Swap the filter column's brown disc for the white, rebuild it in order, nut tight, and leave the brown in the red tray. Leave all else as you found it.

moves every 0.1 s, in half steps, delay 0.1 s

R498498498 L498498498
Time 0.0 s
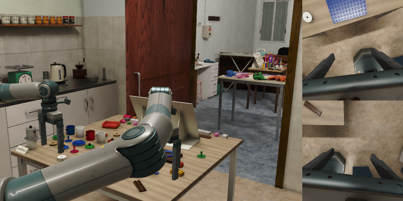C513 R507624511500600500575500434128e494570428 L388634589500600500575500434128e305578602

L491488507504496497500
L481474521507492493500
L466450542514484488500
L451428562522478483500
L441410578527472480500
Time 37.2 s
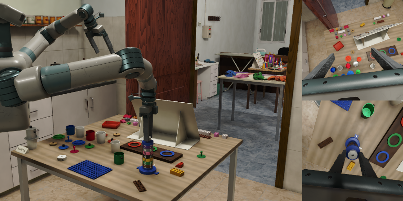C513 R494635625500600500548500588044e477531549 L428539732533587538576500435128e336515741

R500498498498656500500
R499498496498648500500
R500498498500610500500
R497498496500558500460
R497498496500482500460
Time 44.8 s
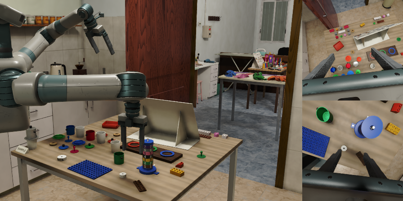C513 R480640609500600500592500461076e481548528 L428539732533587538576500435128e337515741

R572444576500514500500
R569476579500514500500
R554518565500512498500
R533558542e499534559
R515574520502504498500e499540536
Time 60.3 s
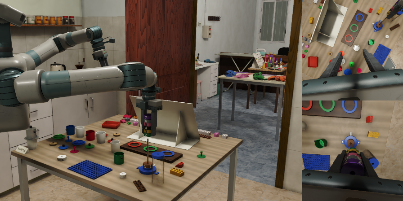C513 R497625618500600500576500435047e480542533 L441576688528596499494501400071e358527740

R541492366 L519568414502550514500
R542496364e487500389 L520568416504550514500
R540498364 L518568416504550512500
R541496366 L518568418504550512500e585522461
R539496369 L518568418504550512500
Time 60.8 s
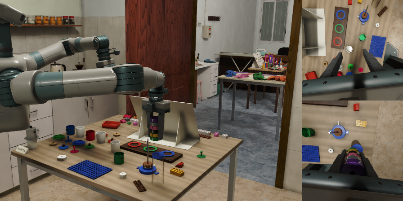C513 R505624593500600500576500435047e478542510 L445590671518598493461501408071e374532734

R535498383 L518568418506550511500
R530500404 L518568420507550509500
R519500436 L518568420507550509500
R511498464 L517568423507550509500
L517568425509550509500
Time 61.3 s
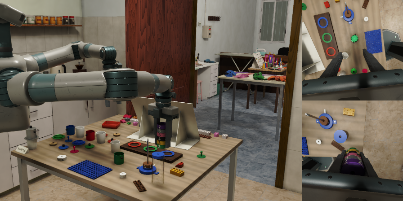C513 R512624573500600500576500435047e474544497 L450604656508599493433500426071e391537724

L517568425509550507500
L519568424511550506500
L519568422511550506500e577530422
L521566424511550504500
L521566424511550504500
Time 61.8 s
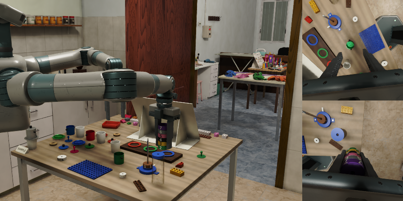C513 R512624572500600500576500435047e474544496 L454617641500600499412500453071e407543710

L521566428511550504500
L522564432512550502500
L525562436512550500500
L525558440512550500500
L528552447512550500500
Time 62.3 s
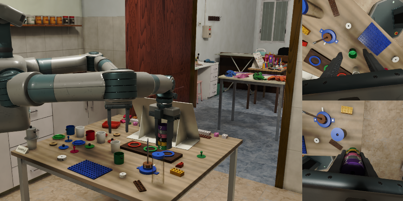C513 R512624572500600500576500435047e474544497 L459630627499600507401500485071e419550694

L529550453512550498500
L532546459512550498500
L535542466514550496500e528518433
L540540472514550496500e525512436
L547538475512548496500
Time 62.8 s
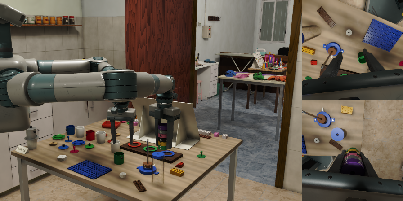C513 R512624572500600500576500435047e474543497 L466640619503599516402500518071e425554680

R496498501 L558538483511548494500
L568532494511548494500
L578526508511550492500
L584518524511550492500
L584512536511550490500
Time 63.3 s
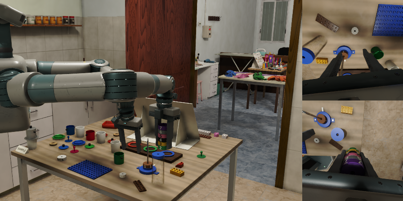C513 R512624572500600500576500435047e474544497 L478647617511597521413499549071e428557672

L581510542511550490500
L569520540509550491500
L556536534509548491500e496518511
L538558523507538491500e497534505
L522578513e500548490
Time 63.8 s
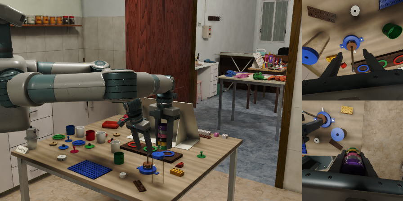C513 R512624572500600500576500435047e474544497 L493652624524595521434500575071e428559673

L509582505
L500578502
L498560502
L496544503
L496526503
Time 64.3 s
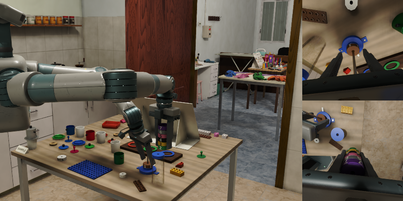C513 R512624572500600500576500435047e474544497 L495666625527594521439500580071e428568671

L496514501
hold
hold
hold
hold
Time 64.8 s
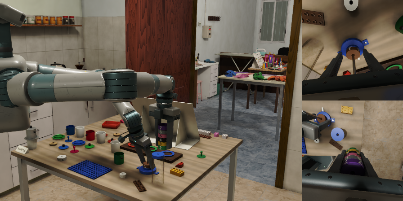C513 R512624572500600500576500435047e474544497 L495669625527594521439500580071e427570671

hold
R496496503
R495496505 L496496503
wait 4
L498498502500500500460
L498498502500500500460
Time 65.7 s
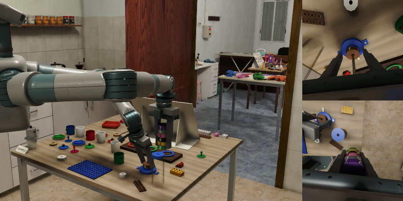C513 R512624573500600500576500435047e474544497 L495669625527594521439500580070e427570671

L496498503500500500460
L498498500500500500460
L496494501500500500490
L496482501498500500490
L496468501498502500490
L496452501
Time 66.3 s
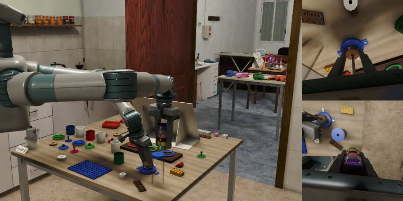C513 R512624573500600500576500435047e474544497 L495669625527594521440500580046e427569671

L496434501
L496416501
L496392499e501432510
L496380499
L496374499
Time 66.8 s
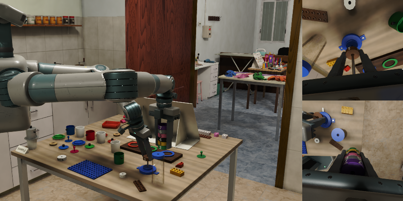C513 R512624573500600500576500435047e474543497 L495655625527594520440500580046e427560674

L494376501
L494378501
L494378501
L491382507502498498500e493440509
L479394534502494498500e484438529
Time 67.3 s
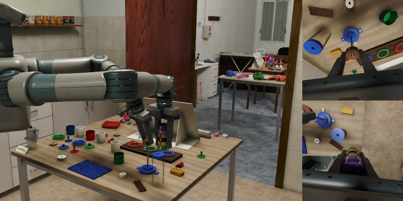C513 R512624573500600500576500435047e474543497 L495634625527594520440500580046e426547677

L464410568502488500500e474442553
L447446601500484500500e462460581
L440482622500484502500e452482598
L437504633498484502500e445500607
L434510637500484502500e439500606
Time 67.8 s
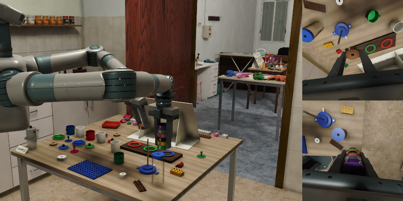C513 R512624573500600500576500435047e474544497 L486623643526594523433501574046e418539693

L432512638500484502500e437506603
L432510638500484500500e430502600
L432510636500484500500e426502596
L432512638500484500500e421504593
L432512638500484502500e418510589
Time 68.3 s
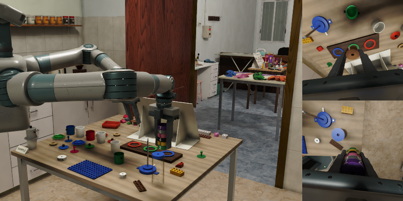C513 R512624572500600500576500435047e474544497 L474626669523594525426501567046e403538713

L434512637500486502500e414512586
L434512637500486502500e415512578
L432512638500486500500e406512577
L433510635500484500500e406512571
L432510636500484500500e405512565
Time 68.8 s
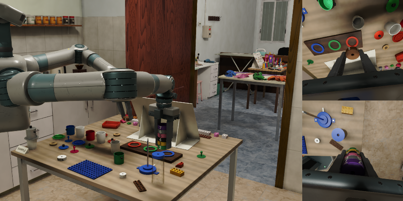C513 R512624573500600500576500435047e474543497 L462628696520594527419500559046e385540730

L432512636500484500500e404512559
L434512637500484500500e407516553
L434512637502486500500e410516546
L436512637502486500500e409516542
L436514637502486500500e416518535
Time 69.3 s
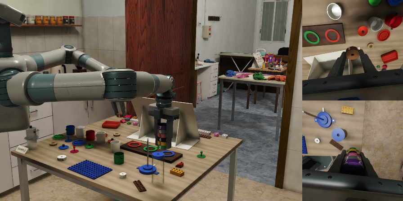C513 R512624573500600500576500435047e474544497 L449631723517594529414500551046e365542741

L438516637500484500500e422520530
L442520636500484500500e429520525
L444524638500484500500e433524522
L448530637502484500500e444522517
L450534639502484498500e453524513
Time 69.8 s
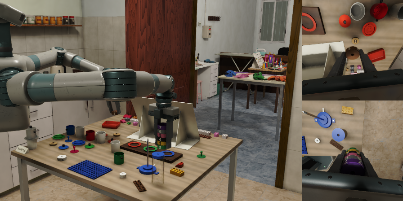C513 R512624573500600500576500435047e474543497 L438636750514594531409500541046e349546746

L454538636502484500500e465526509
Re503502508 L456540638502484500500e477530508
L460544638502486500500e484528504
L464548637502486498500e498528502
L468552636502486498500
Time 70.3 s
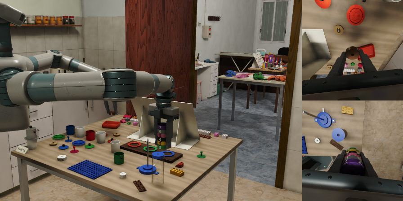C513 R512624573500600500576500435047e474544497 L430644777510594532405500532046e343551748

L472556634502484498500
L475562627502484500500
L479568616502484500500
L483570590502486500500
L489564560502490500500
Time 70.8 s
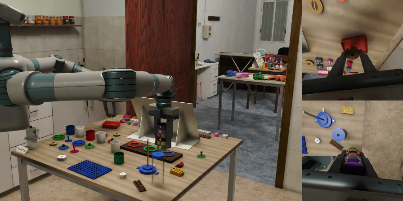C513 R512624573500600500576500435047e474544497 L425657801507594532402500522046e348559747

L495542531
hold
L498506500
hold
hold
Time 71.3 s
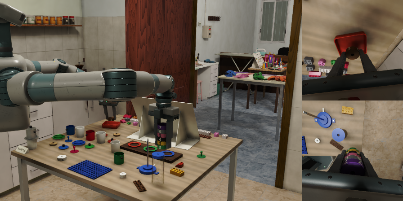C513 R512624573500600500576500435047e474544497 L425663805506594533402500519046e351564746

hold
L500510502
L501522506e523516490
L501540504e531528489
L498550502e533534489
L500548498e526534488
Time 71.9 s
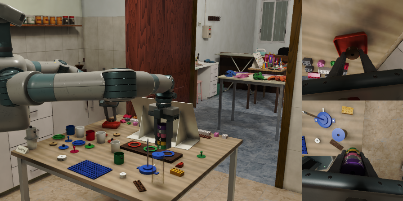C513 R512624573500600500576500435047e474544497 L425667806506594533402500519046e354566745

L500538498e523528489
L498522498
hold
hold
hold
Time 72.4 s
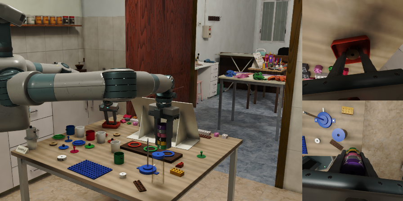C513 R512624573500600500576500435047e474544497 L425674806506594533402500519046e356569744

hold
L498510500500498500510
hold
hold
hold
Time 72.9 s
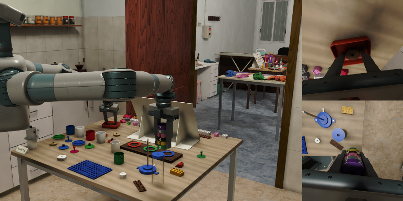C513 R512624573500600500576500435047e474544497 L425675806506594533402500518056e357571744

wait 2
L498486498500500500516
L498472498
L498450498
L497430494500498500500
L491414479500486500500
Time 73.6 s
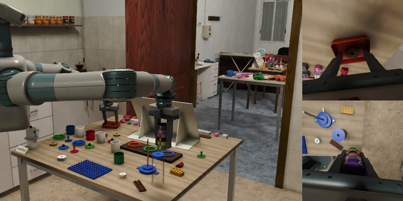C513 R512624573500600500576500435047e474544497 L425671806506594533402500519072e355567745

L484404458500472500500
L471412428500460500500e466434513
L462426398500456500500
L455444379500456500500
L452458370500458500500
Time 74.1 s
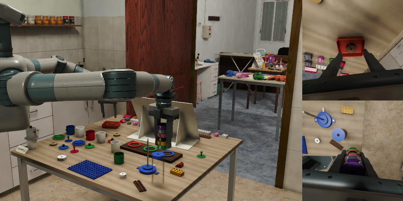C513 R512624573500600500576500435047e474544497 L421655795500594534400501499072e346556748

L454470371500458500500
L455478377500456502500
L455484379498454502500
L455488379498452502500e506492499
L455490373498450500500e508492499
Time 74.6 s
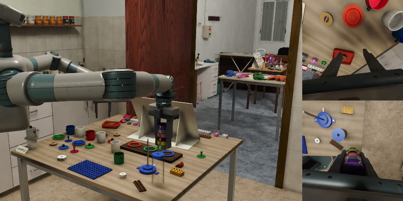C513 R512624573500600500576500435047e474544497 L413650771490594533405501470072e341552748

L454492367498448500500e516492496
Re501498504 L451496362498448500500
L450498358498448502500
L448498354498450502500
L447500352498450502500
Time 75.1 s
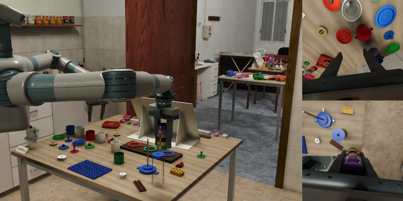C513 R512623573500600500576500435047e474543497 L404649746480594528420501440072e343551748

L447500352498450502500
L449500350498448502500
L449500352498448502500
L449500352498448502500
L452502356498448500500
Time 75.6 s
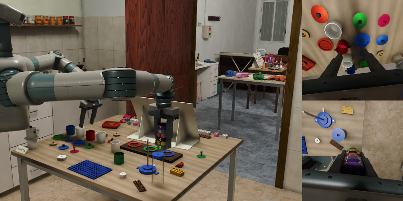C513 R512624573500600500576500435047e474543497 L395649718472594520445501417072e349553747

L452504360498448500500
L456506367498448500500e549516487
L456508371496450503500
L459510375498452500500
L459514375498456500500
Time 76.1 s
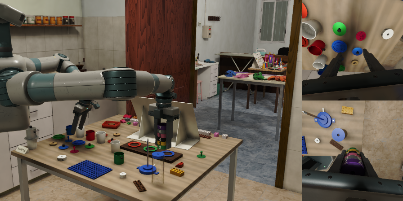C513 R512624573500600500576500435047e474543497 L387650692467594509476501403072e357556745

L458522371498458500500
L458530367498458500500
L458542369498456500500
L461554378498456500500
L470560407498460500500
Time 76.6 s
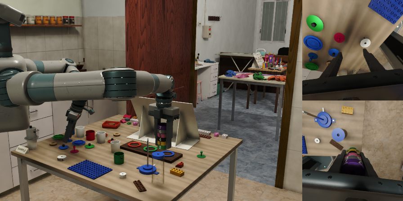C513 R512624573500600500576500435047e474543497 L380656667466594500504501400072e369567739

L479562439498466500500e516560483
L489546467498476500500e505536491
hold
hold
L498502498
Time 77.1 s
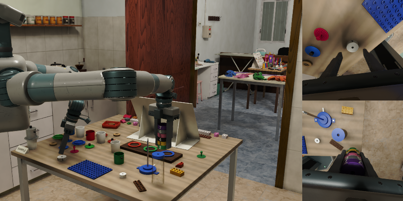C513 R512624573500600500576500435047e474543497 L377665657466594493523500403072e372574737

hold
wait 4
L500500498
hold
hold
L498500500
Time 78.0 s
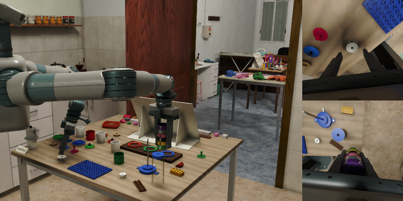C513 R512624573500600500576500435047e474543497 L377665657467594492523500403072e372574737

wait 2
L498510500
L498522500
L498538500
L498548500
L498546500
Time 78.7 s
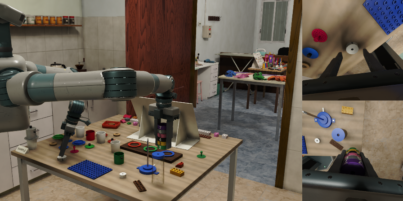C513 R512624573500600500576500435047e474543497 L377669657466594492523500403072e371578736

L498538500
hold
L498512500
hold
hold
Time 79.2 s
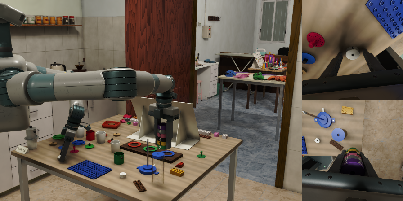C513 R512624573500600500576500435047e474543497 L377675657467594492523500403072e371581736

hold
hold
L498498498500502500460
L498498498500502500460
L498498498500500500460
L498498500500500498490
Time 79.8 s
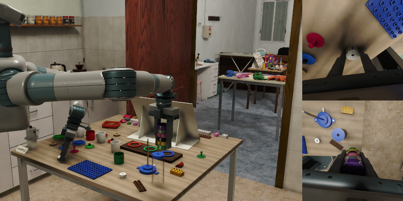C513 R512624573500600500576500435047e474543497 L377675657466594492522500403046e371581736

L498488500500500498490
L498470498500500500490
L511444494500494500500
L535422489500484500500
L564410480500474500500
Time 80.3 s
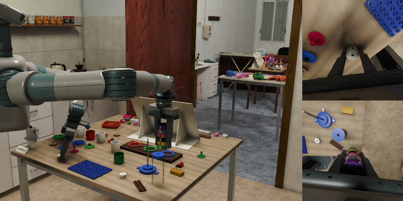C513 R512624573500600500576500435047e474543497 L378670656467594492524500403046e372577736

L591412472500468500500e541444490
L612420465498464500500e554444480
L624428461498462500500e560454471
L630434460500462500500e562458468
L630436460500464500500
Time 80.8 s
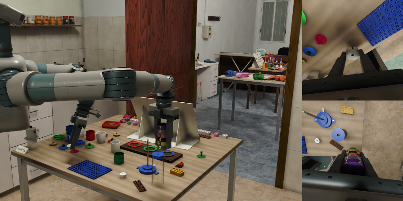C513 R512624573500600500576500435047e474543497 L397655651469594485545500411046e381567733

L631438460500464498500
L633440460500464498500
L633442460500464498500
L635446459500464498500
L635448459498464498500
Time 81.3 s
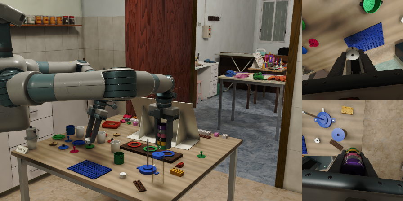C513 R512624573500600500576500435047e474543497 L423643643474594478565500424046e393561725

L638450461498464498500e564474442
L638452461500464498500e562476440
L638454461500464498500e566478431
L638458461500464498500
L640460461500464498500
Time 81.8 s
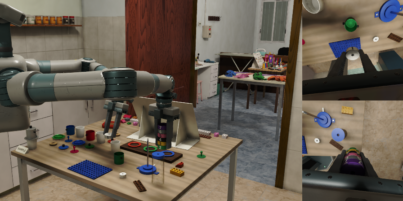C513 R512624573500600500576500435047e474543497 L450634636480594472581500442046e406557713

L642462460500464498500
L642464460500464498500
L640470461500462498500
L636478463502458498500e560496400
L619494468502460498500e551500407
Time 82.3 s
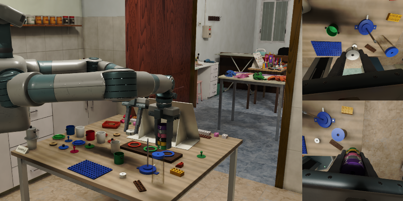C513 R512624573500600500576500435047e474543497 L478627628487594468593501463046e418555696

L591516476502468498500
L560526485500478498500
hold
L512510498500494498500
hold
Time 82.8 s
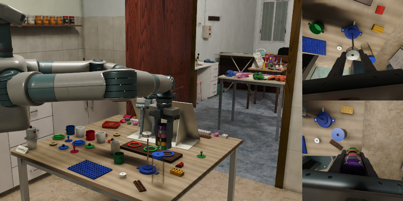C513 R512624573500600500576500435047e474543497 L494630624493594466598501480046e423557686

hold
hold
hold
hold
hold
hold
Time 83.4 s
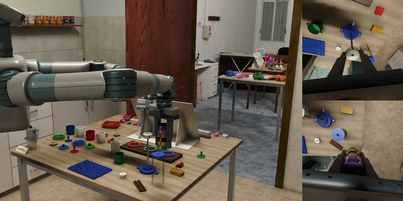C513 R512624573500600500576500435047e474543497 L494630624493594466598500481046e423557686

hold
L496510503
L497522505
L497534505
L496540503
L496554501
L496570501
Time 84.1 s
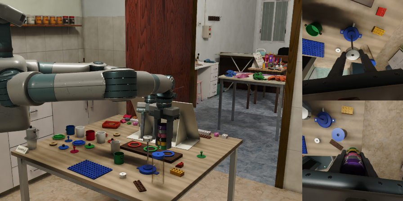C513 R512624573500600500576500435047e474543497 L494637624493594466598500481046e423561686

L496584501502498498500
L496594501e503556479
L498600500e504558473
L496600501
L496596503
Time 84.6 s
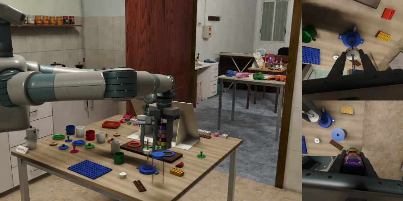C513 R512624573500600500576500435047e474543497 L494655624494594467598500481046e423572683

L496588503
L498570502
L496552501
L496528501
L496514501
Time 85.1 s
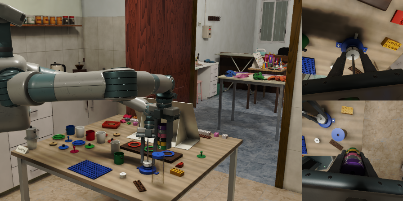C513 R512624573500600500576500435047e474543497 L494669624494594467598500481046e422580679

hold
hold
hold
L498500500500500500525
hold
hold
